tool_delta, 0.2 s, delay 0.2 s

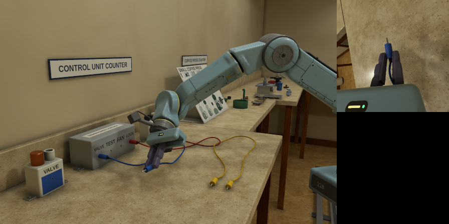R -45 273 665, -28 63 -73, -76 32 56, 12. Camera 336, 0 21 98, 100 0 0

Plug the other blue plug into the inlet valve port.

R528513514493512532488
